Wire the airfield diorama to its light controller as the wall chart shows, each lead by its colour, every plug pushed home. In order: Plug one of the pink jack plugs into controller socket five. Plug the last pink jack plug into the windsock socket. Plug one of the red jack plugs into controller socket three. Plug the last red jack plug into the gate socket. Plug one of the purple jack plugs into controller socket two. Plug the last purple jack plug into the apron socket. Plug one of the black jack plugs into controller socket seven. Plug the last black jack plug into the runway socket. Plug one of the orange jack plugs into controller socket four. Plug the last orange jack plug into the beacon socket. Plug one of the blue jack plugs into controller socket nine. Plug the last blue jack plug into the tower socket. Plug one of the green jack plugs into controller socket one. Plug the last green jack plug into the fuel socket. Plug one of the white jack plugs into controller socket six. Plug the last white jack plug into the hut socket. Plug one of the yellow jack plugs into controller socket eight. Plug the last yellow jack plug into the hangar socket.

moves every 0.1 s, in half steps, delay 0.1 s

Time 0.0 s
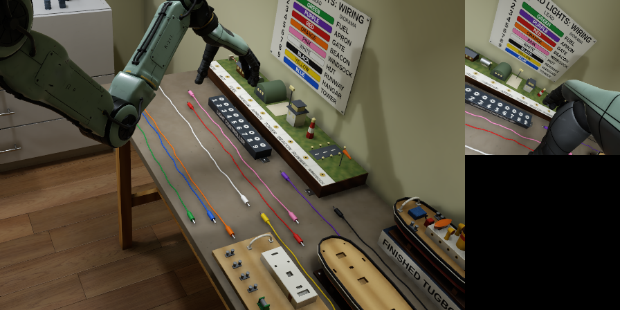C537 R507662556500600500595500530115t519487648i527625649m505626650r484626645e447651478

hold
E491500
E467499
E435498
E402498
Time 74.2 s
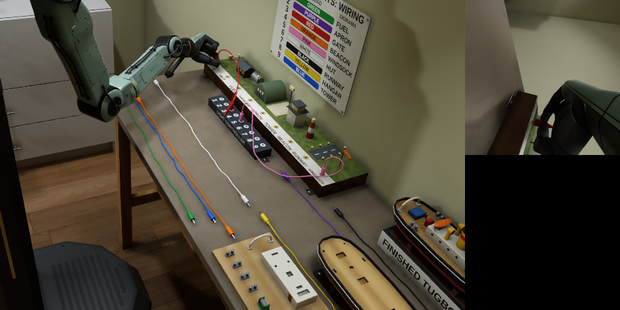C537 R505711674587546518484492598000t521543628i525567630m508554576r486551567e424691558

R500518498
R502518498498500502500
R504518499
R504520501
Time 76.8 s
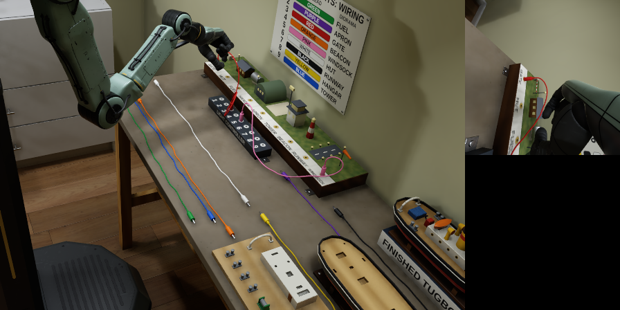C537 R511697638565576492521493598010t523536628i523577630m508553587r487549579e425692552

R557498392503532519500
R557498390505532517500m500500501
R557498390505530517500
R557500390506530515500
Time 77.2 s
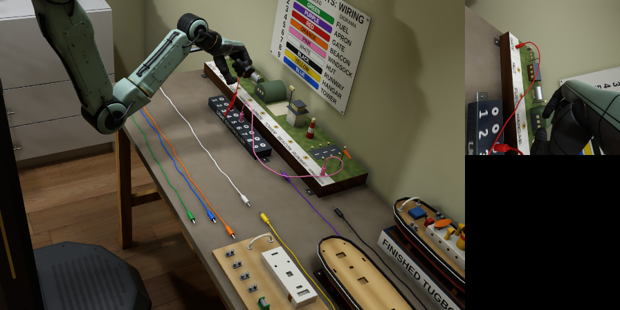C537 R524697611548585481545494589010t523536628i523577630m508552589r487548580e430693546

R559500390506532515500
R557502390508530515500
R555502390508530513500
R555504390508530513500
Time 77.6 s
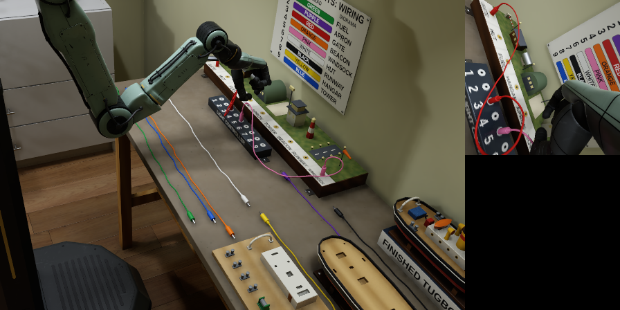C537 R534697589535591478563495578010t523536628i523577630m508552589r487548580e434692543

R557506392510530512500
R557508390510530512500
R555510390511528510500
R555510392513528508500
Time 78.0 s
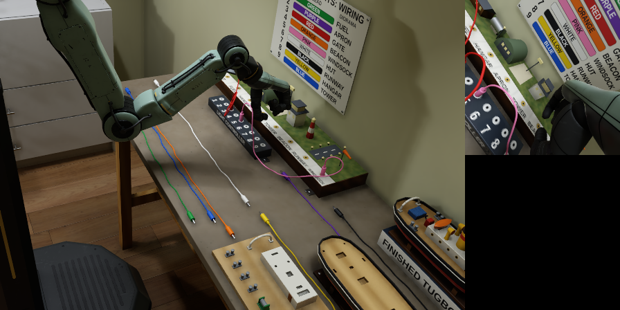C537 R548699561519596480581496559010t523536628i523577630m508552589r487548580e444690536

R553514391513528508500
R553518391513528508500
R553522391513528508500
R552526393513528506500
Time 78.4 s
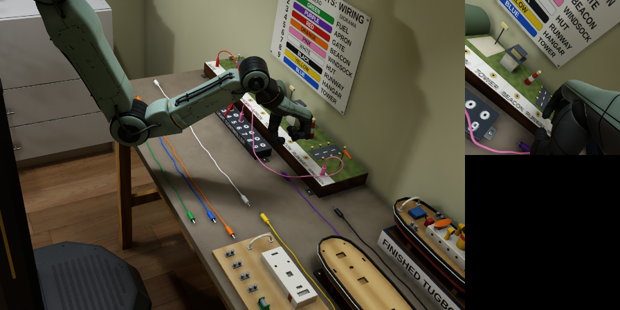C537 R558703540510599487591496542010t523536628i523577630m508552589r487548580e450688530

R552528397513528504500
R546530406512524502500
R537530421510520502500
R531528438506516501500
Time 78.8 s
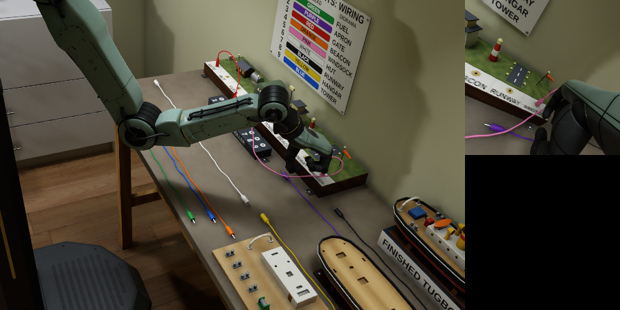C537 R569710516503600497598497522010t523536628i523577630m508552589r487548580e459683520

R524524453504512501500
R515518468502508498500
R509512481502506498500
hold
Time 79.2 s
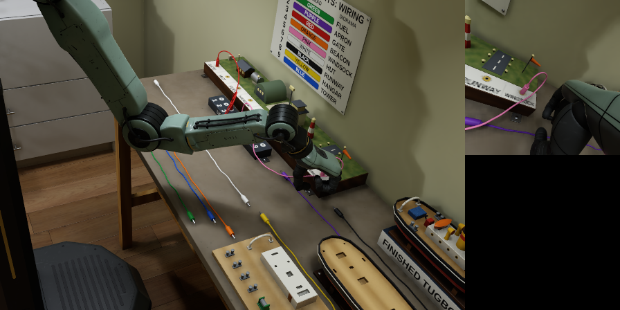C537 R573714509503600500599497515010t523536628i523577630m508552589r487548580e461681517

R502500498
hold
hold
R500512502
R499524504
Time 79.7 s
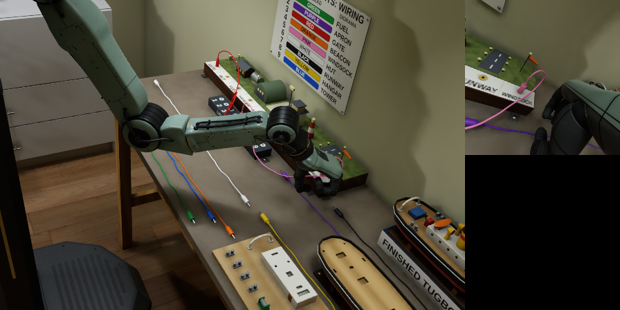C537 R573715508503600501599497514010t523536628i523577630m508552589r487548580e461681517

R497534504
R499540504500500498500
R499542504
R500534502
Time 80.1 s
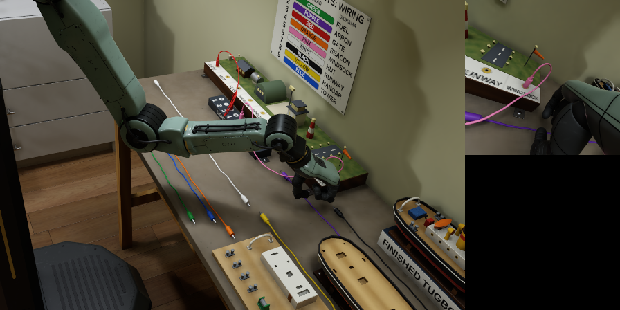C537 R573723509503600501599497514010t523536628i523577630m508552589r487548580e459683518

R498524500
R498514500
R500506500
hold
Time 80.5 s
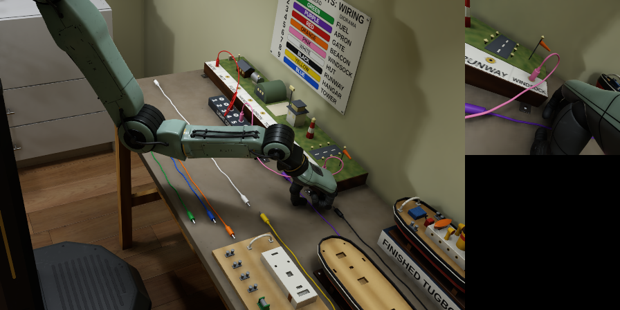C537 R573727509504600501599496514010t523536628i523577630m508552590r487548580e458683518

Rt500500501
Ri500500501
Rt500501501i500499501
Rt499504501i500496501
Rt500504500i501495500
Ri501495500
Rt500502500i500495500
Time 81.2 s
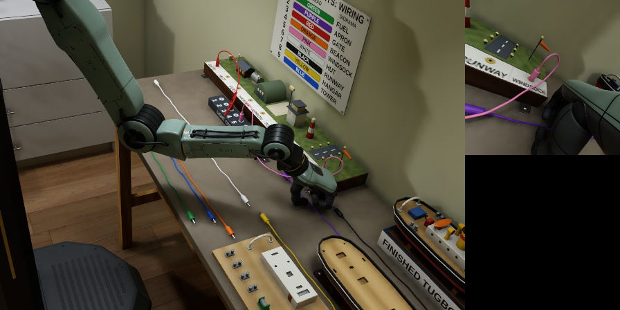C537 R573727509504600501599496514006t522539629i524574631m508552589r487548580e458683518

Ri500495500
Ri500495500
Rt500503500i501495500
Rt500504500i500496500
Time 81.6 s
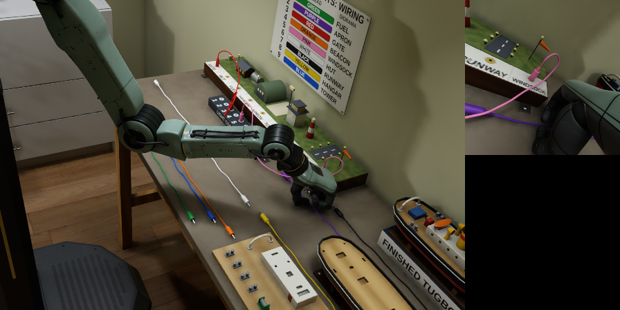C537 R573727509504600501599496514000t522541628i525568630m508552590r487548580e458683518

Rt500504500i500496500
Rt500504500
Rt500504501
Rt500504500i500498500
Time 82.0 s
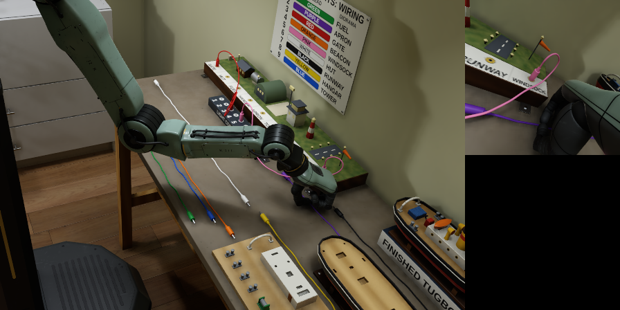C537 R573727509504600501599496514000t522545628i525564630m508552590r487548580e458683518

Rt500504500i500496500
Rt500504500
Rt500505500i501496499
Rt501504498m500500499
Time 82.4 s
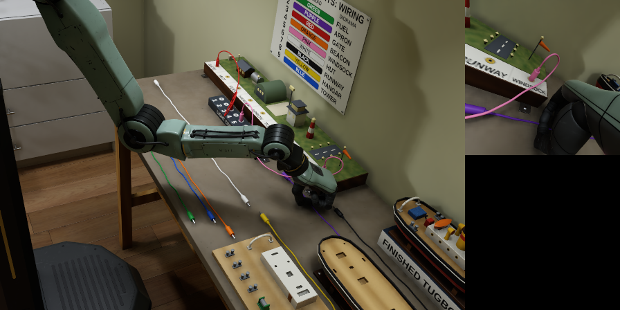C537 R573727509504600501599496514000t522547629i525563631m508552590r487548580e458683518

Rt501511494i502490494m500500497r500500497
Rt502517489i503484489m500500496r500500496
Rt503519488i504483488m500500496
Rm500500496r500500496
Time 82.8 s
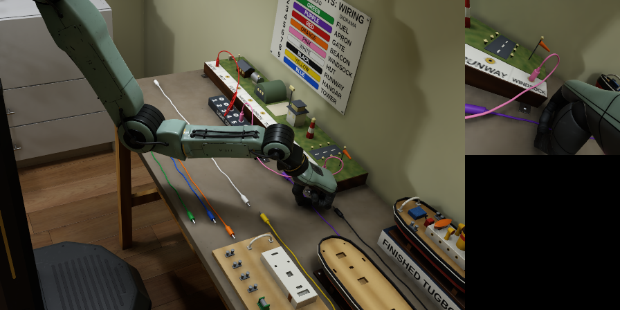C537 R573727509504600501599496514000t522548629i525562631m508553586r487548576e458683518

R500502500m500500496
R500498498m500500496r500500497
R502496488498496500500m500500496r500501497
R504496476498494500500m500500496r500501497
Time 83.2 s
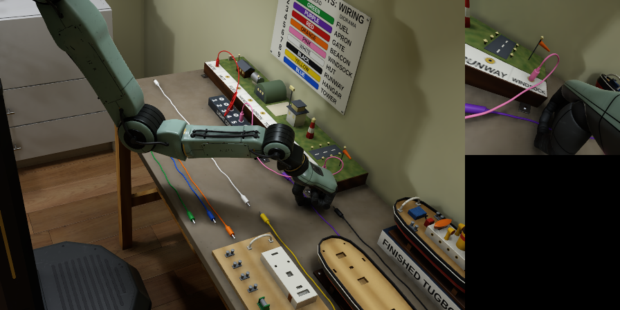C537 R573727508504600500599496516000t522548629i525562631m508553581r487549572e459683517

R503494460500490500500m500500497r500501497
R501494447502486500500m500501497r500501497
R497496445502484500500
R489498445500484500500m500501498r500501498
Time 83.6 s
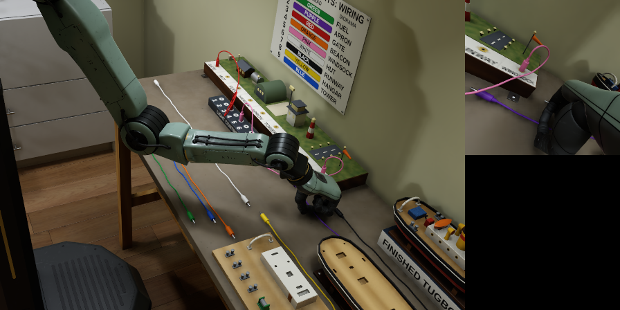C537 R573726499504600501597496524000t522548629i525562631m508553577r487550569e461681513

R478498448500484500500r500502499
R469500452500484500500
R462502459500484500500
R457502468500486500500
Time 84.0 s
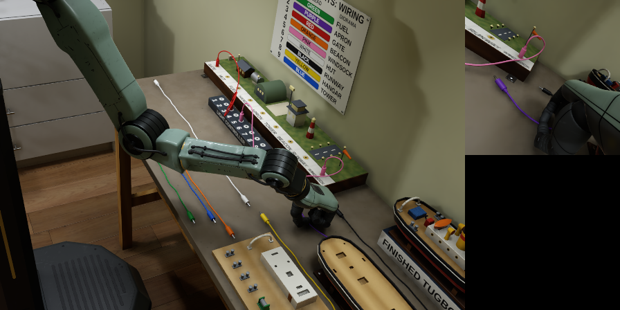C537 R568726488504600501593496536000t522548629i525562631m508554576r487552567e461679507

R461502479500490500500
R468504487500492502500
R481504495
hold
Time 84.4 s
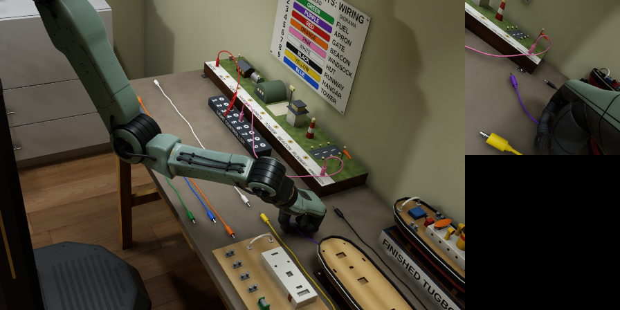C537 R560727484504600501590496543000t522548629i525562631m508554576r487552567e456681504

hold
R502498500
hold
hold
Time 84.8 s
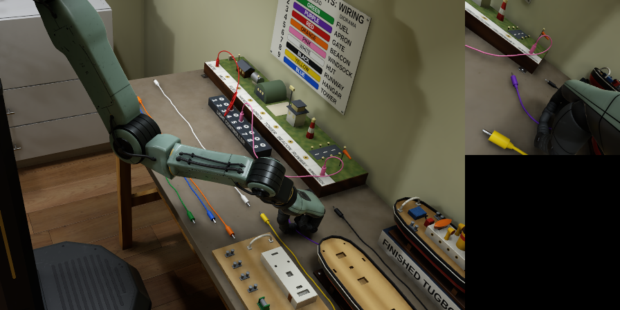C537 R560726484503600501590497543000t522548629i525562631m508554576r487552567e457681504

hold
Rt502516490i503486490m500500501r500499501
Rt501505494i501496495m500500502r500498505
Rt500493499i499509499m500500507r500499506
Rt500488500i498514500m500499508r500497509
Rt500487501i498515501r500498508
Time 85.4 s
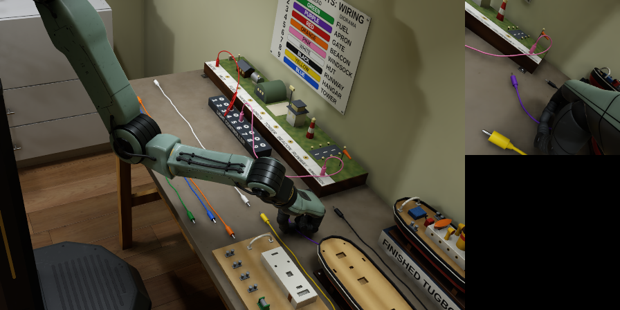C537 R560726484503600501590497543000t523546627i525566629m508554580r487550573e457681504

Rt500493501i499508501m500500503
Ri500502500m500499506
Ri500499500
R500498500
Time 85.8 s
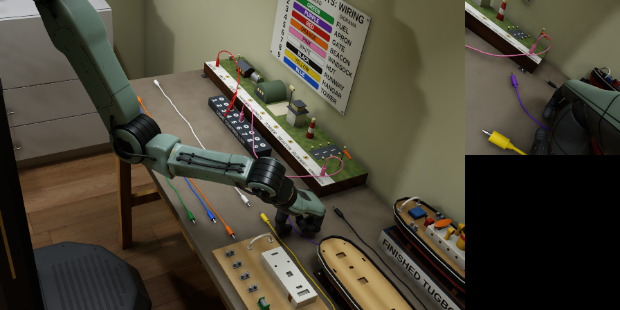C537 R560726484503600501590497543010t522536629i523578630m508553586r487548579e457681504

R500492500
R500486500
R500480500
R498474500
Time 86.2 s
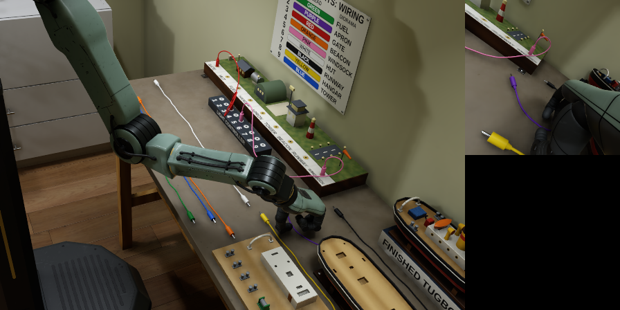C537 R560725484503600501590496543009t522536629i523577630m508552590r487548580e457681504

R498470502500502500500
R500466510500510500500
R498466522500522500500
R498474536500534500500
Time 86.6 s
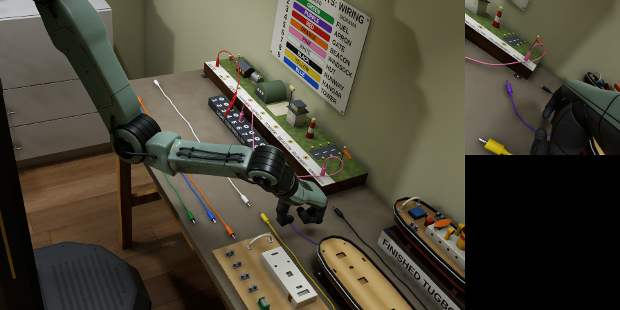C537 R560717485504600501593496537009t522536629i523577630m508552590r487548580e456682506

R497488552500548500500
R496498560500554500500
R496500560500552500500
R497500556500548500500
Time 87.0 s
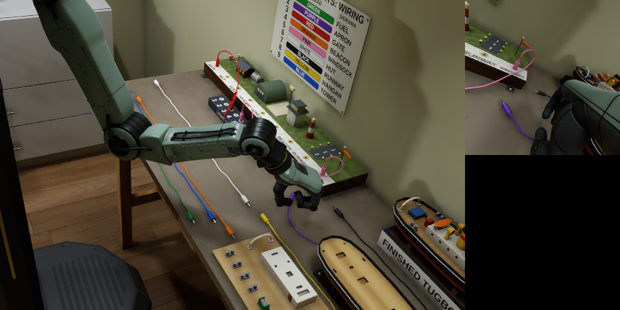C537 R559715497504600500600496501009t522536629i523577630m508552590r487548580e449688517

R498502548500540500500
R498504536500530500500
R498504524500520500500
R499502516500510500500
